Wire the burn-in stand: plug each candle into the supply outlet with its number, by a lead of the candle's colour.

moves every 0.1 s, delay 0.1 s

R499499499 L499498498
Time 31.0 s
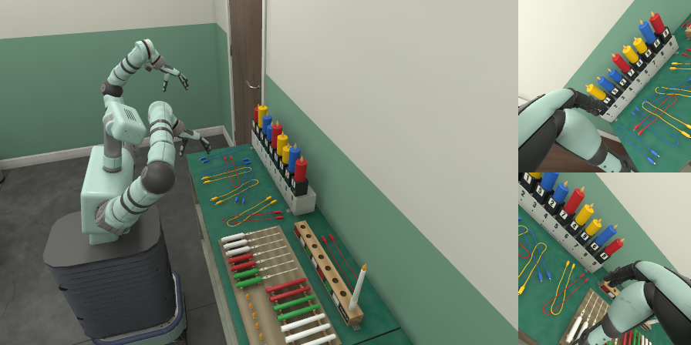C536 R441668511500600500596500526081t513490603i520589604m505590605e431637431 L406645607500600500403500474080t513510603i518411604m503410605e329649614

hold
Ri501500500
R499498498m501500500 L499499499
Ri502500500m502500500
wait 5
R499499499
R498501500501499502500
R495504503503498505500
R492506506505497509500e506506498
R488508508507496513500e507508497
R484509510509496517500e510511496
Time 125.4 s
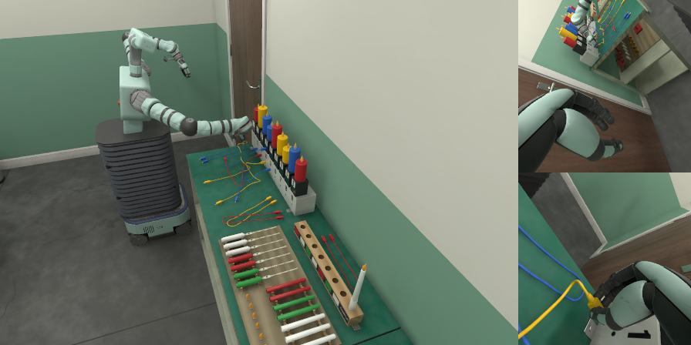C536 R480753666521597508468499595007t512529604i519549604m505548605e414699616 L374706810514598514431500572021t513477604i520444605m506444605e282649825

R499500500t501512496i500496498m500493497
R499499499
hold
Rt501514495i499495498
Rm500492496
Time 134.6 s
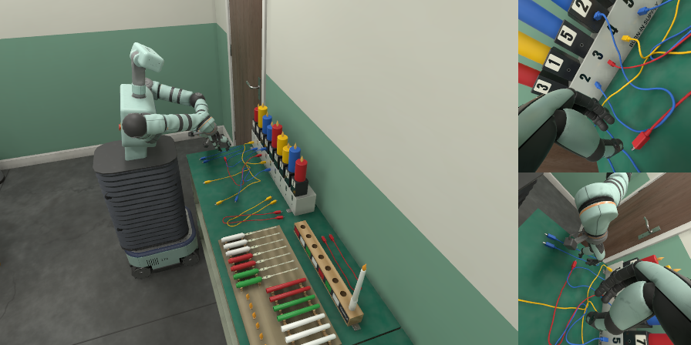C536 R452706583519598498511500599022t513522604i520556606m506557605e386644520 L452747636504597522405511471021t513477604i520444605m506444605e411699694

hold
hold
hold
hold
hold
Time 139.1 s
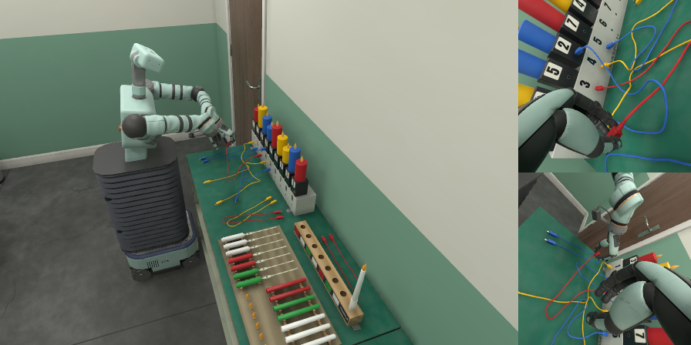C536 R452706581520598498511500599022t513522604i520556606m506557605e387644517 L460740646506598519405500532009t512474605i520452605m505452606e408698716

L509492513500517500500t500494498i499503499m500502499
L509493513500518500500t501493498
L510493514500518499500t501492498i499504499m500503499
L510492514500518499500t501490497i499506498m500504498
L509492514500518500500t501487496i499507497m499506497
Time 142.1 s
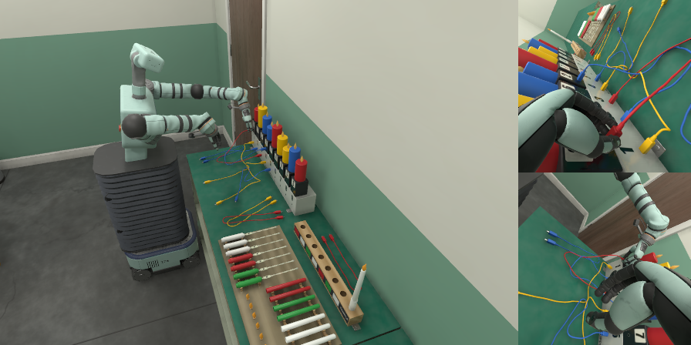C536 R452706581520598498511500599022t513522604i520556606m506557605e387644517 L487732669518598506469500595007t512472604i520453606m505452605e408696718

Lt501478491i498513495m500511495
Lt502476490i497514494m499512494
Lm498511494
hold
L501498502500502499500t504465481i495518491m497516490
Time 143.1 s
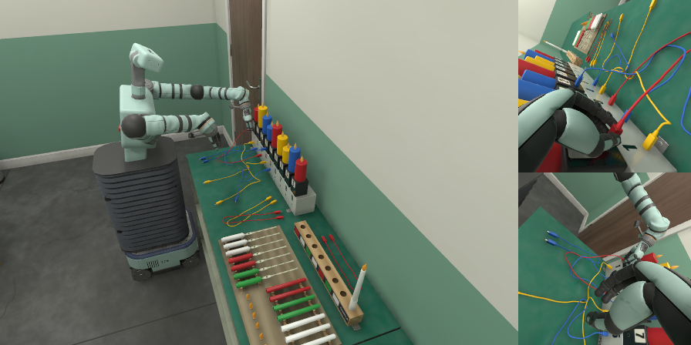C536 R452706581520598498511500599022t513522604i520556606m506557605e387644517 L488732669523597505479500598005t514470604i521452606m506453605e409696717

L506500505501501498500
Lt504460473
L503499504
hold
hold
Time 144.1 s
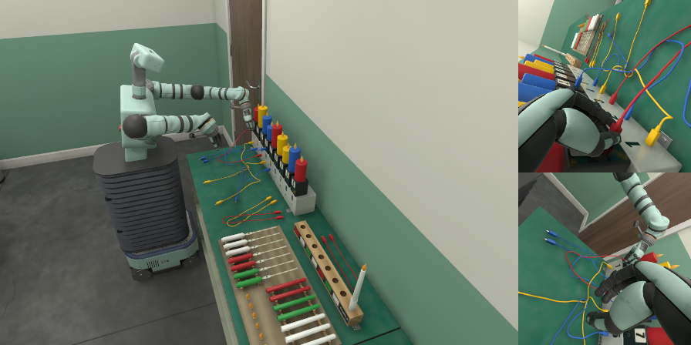C536 R453706581519598498511500599022t513522604i520556606m506557605e387644517 L489732670527596505481500598005t515470604i520452606m505453606e408696718

hold
R500500499500503500500 Lt503468482i496520491m499517490
R501503498500506500500e502502499 Lt501488496i499507498m500506497
R503508496501511500500 L497498501t500501500i500499500m500499500
R504510494501514499500e500500500 Lt500501500i499499500m500499500
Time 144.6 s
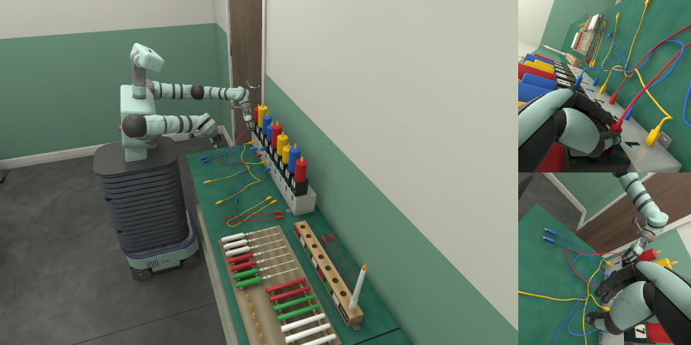C536 R453707581519598497515500599022t513522604i520556606m506557605e386644517 L489732670527596505481500598006t515470604i520451606m505452606e408696718

R502506496500510499500e501503498 Lt500501500i499498500m500499500
Re503507496 Lt500502499i499498499m500498499
R499500500500501500500 L498498501t500502499i500498499m500498499
R502505497500507500500 L497495501t499506500i500493499m500493499
R505511494500515500500e503496503 L495491500t499505501i500495500
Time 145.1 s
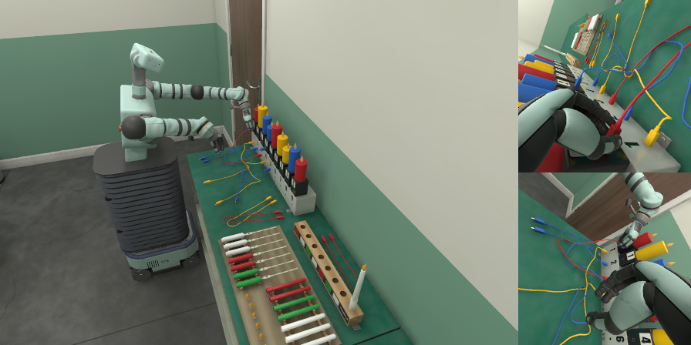C536 R455710579519598495529499596022t513522604i520556606m506557605e386645516 L489732670527596505481500598012t515473604i519448606m505449606e408697718

R506513493501518499500 L490485501t499503501i500497500m500496500e498492510
R507513492501518499500 L483480503500499500500
R506513492500518499500 L473480510499497501500t499500500
R506512492500518499500e513476523 L467483518499495501500i501501500
R505512493500517499500e515480523 L465487525500494501500
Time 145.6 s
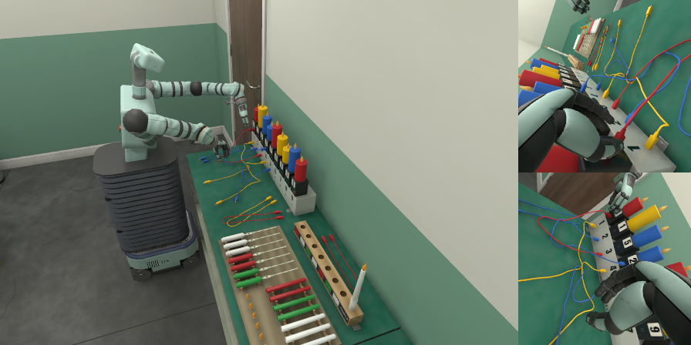C536 R459718574518598491558498582022t513522604i520556606m506557605e388639521 L482724671527596506479500598022t514478605i519443606m505443605e405693727

R504512494501516499500e513502502 L465490527500494501500
R505512493501516499500 L464492529499494502500
R508512491500518498500 L462491529499493502500
R508513491500519498500 L461491530499492502500
R508513492500519498500 L461491532500493502500
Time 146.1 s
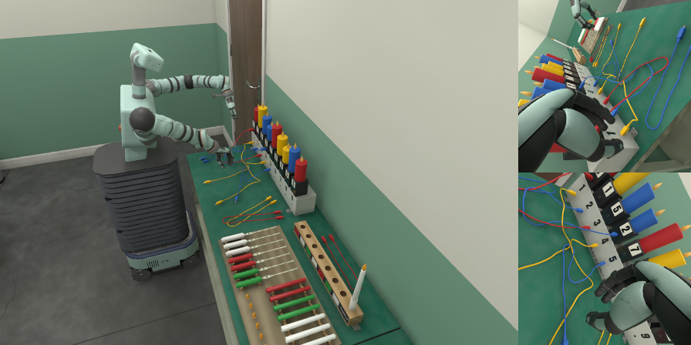C536 R462726570515598486580496559022t513522604i520556606m506557605e393641521 L462719686525597508467501594021t513477604i520444606m505443605e389691748

R507513493500518499500 L460491533500493502500
R507513493500518499500 L461492533499493502500
R507513492500519498500 L461491532499493502500
R507513492499519498500 L461491532500492501500
R507514492499518499500 L461491531500492501500
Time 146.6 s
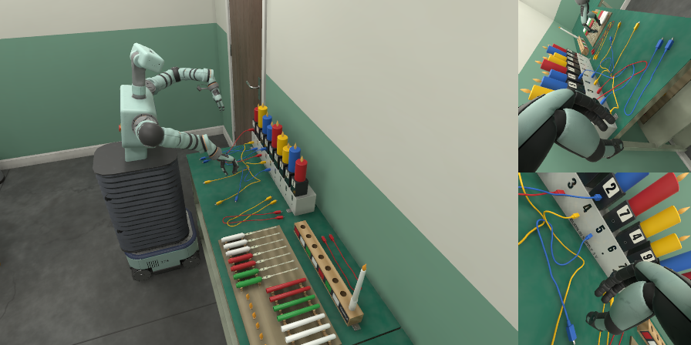C536 R467734566512598483596494528022t513522604i520556606m506557605e401653516 L441715704522597510454501589021t513477604i520444606m505443605e365685763

R507514492500518499500 L461491532499493502500
R507514491500518499500 L461491532499493502500
R506514492499518499500 L461491532500492502500
R506515492499516499500 L461491532500493502500
R505517492500513499500 L461491532499493501500
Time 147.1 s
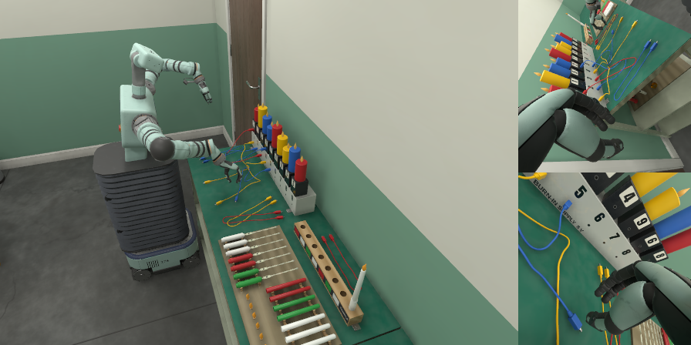C536 R471743561506598479600492494022t513522604i520556606m506557605e409668514 L420711721518598513442500581021t513477604i520444606m505443605e335671767

R504515493500509499500 L462490531499493501500
R502511495 L463490529500493501500e460455466
R500507498499501500500 L471492524500494501500
L480495517500496501500
L489497510500498501500
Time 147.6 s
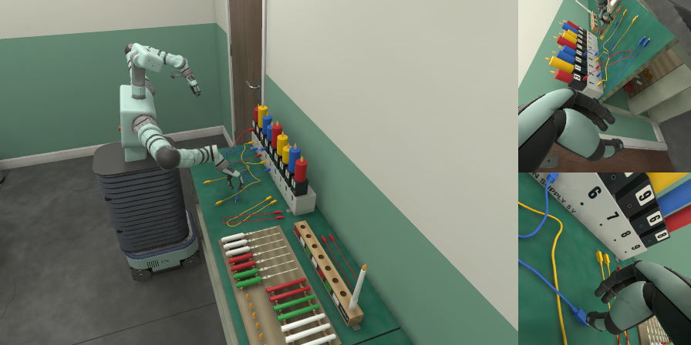C536 R473751558504598478598491480022t513522604i520556606m506557605e413677514 L401707736515598514432501573021t513477604i520444606m505443605e310647752

hold
hold
hold
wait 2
R499499499 L499499499
hold
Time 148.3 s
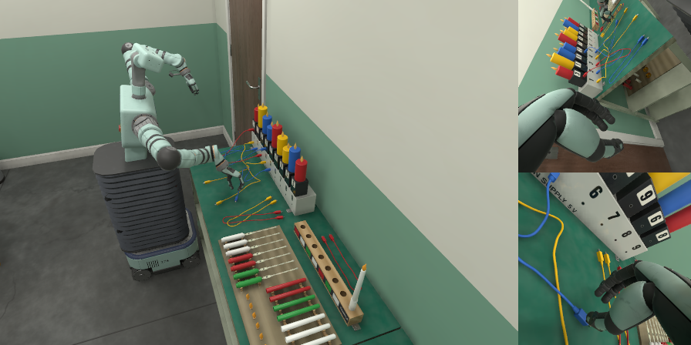C536 R473751559504597478598491480022t513522604i520556606m506557605e413678514 L399706739514598514431500572021t513477604i520444606m505443605e308645750

R500498499
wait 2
R499503497
R499508495501499499500
R500514492501498499500
R500518490500498499500
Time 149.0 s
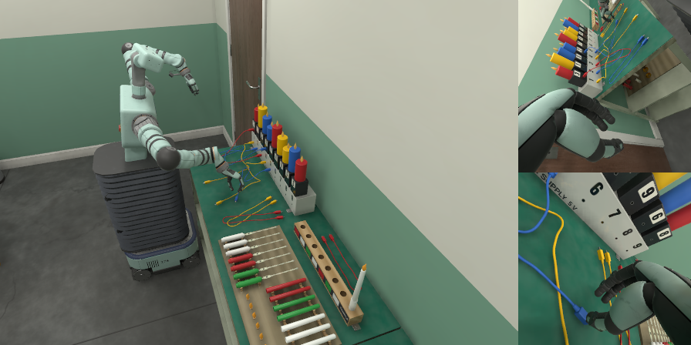C536 R473753557505598479598491480022t513522604i520556606m506557605e412678514 L399706739514598514431500572021t513477604i520444606m505443605e308645750

R500518492
R500517495500499499500
R500511497
R499505498
hold
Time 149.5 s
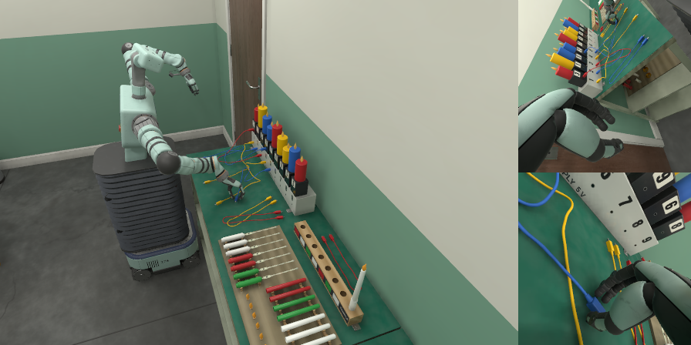C536 R474762554506597479598490483022t513522604i520556606m506557605e412682514 L399706739514598514431500572021t513477604i520444606m505443605e308645750

hold
R500501499t500501501i500496500m500497500
Rt500503501i500494500m500495500
Ri500494500m500495500
Rt500505500i500495500m500495500
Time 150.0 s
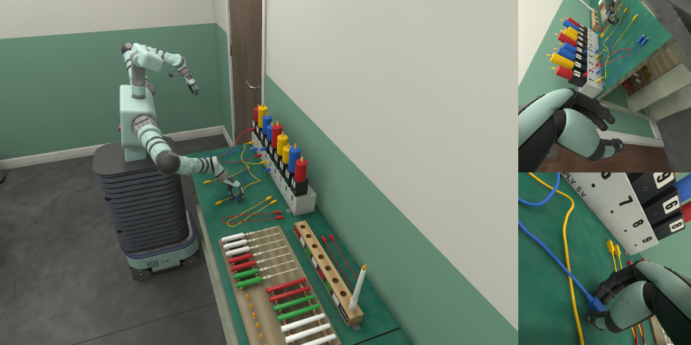C536 R474762554506598479598490483016t512524605i520552606m506553605e412682514 L399706739514598514431500572021t513477604i520444606m505443605e308645750

Rt501504499i500498499m500499499
Rt502513496i499494498m499495498
Rt503521492i498491496m499492496
R500497499t503525490i498488495m499489495
R500492500t503523491
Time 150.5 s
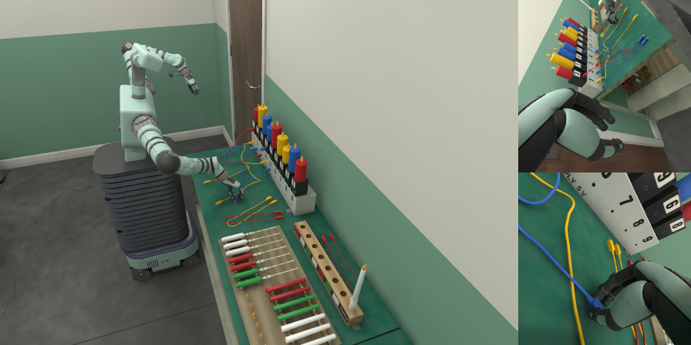C536 R474762553506598479598490483007t512529604i519548605m505549604e412682514 L399706739514598514431500572021t513477604i520444606m505443605e308645750

R500482502500499500500t503519493i498489496m500491496
R499474504500497500500t502515495i498491497m500493497
R500474509500493500500i498492497
R501477515500488501500t502514495i499492497
R503482520500485501500m499494498
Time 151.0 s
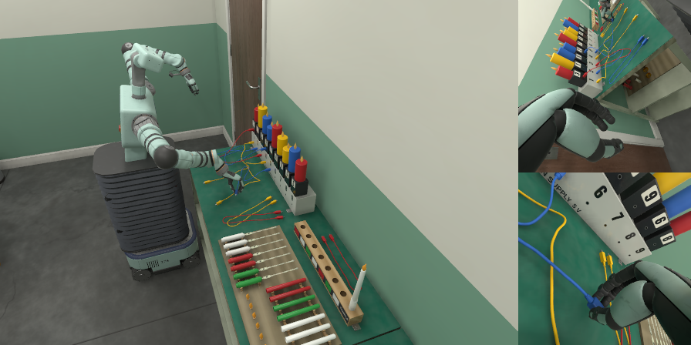C536 R475751558508598479599490494007t512529604i519548605m506549604e411674514 L399706739514598514431500572021t513477604i520444606m505443605e308645750

R503487522500483501500t502513496i499493498 L499499499
R503489522501482501500t502512496
R503490521501483501500
R503490522500483500500
R502491522500483500500t501510497i499494498m500496498
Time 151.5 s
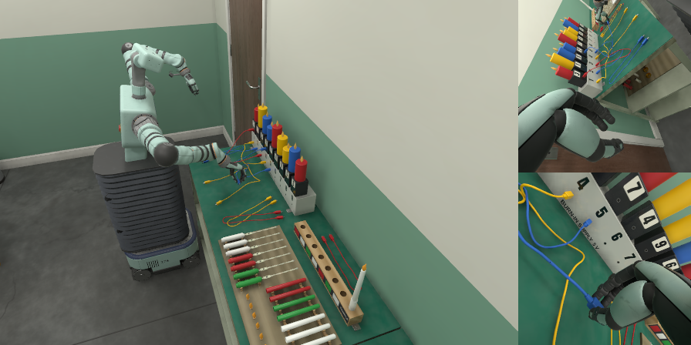C536 R477746569512598482597492523008t512529604i520548605m505549605e411673514 L399706738514598514431500572021t513477604i520444606m505443605e308645750

R502491522500482501500t501509497i499495498
R503490522500482501500t501508498
R503490522500483501500m500497499
R503491522500483501500t501509497
R503491523500483500500t501510497
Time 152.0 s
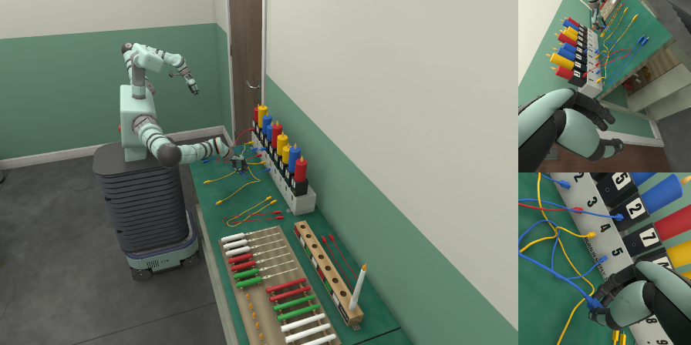C536 R479741581516598486584494553008t512528605i520548605m505549605e414675515 L399706738514598514431500572021t513477604i520444606m505443605e308645750

R503490522500483500500m500496498
R503491522500482501500
R503491522499482501500
R503491521499483500500t501510497
R503491521500483500500t501511497
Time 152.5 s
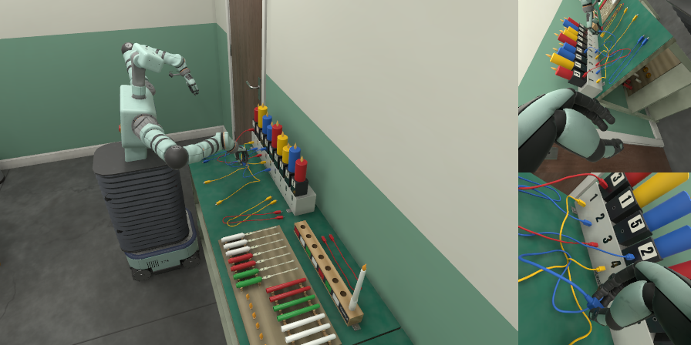C536 R481737594518598491562496578008t512528604i520548605m506549605e419679518 L399706738514598514431500572021t513477604i520444606m505443605e308645750

R502491522500483500500i499494498
R502490522499482500500
R503490522499482500500
R503491522500483500500
R503491522500483500500t502511496m499495498
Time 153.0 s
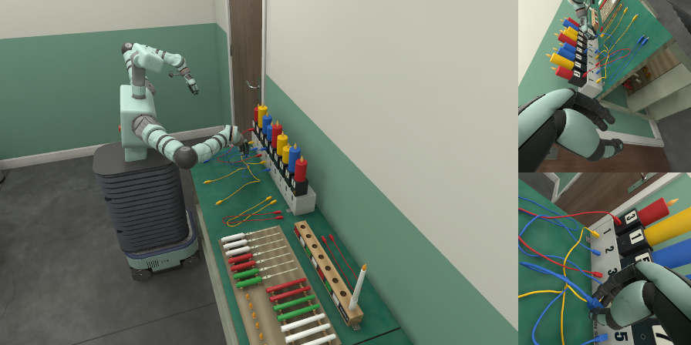C536 R483732608520598497530497595008t512528604i520548605m506549605e429685526 L399706738514598514431500572021t513477604i520444606m505443605e308645750

R503490522499483500500t502512496
R503490521499483500500
R503491521499483500500t502513495i499493497m500494497
R503493522499483500500t502514495
R503495522500483500500
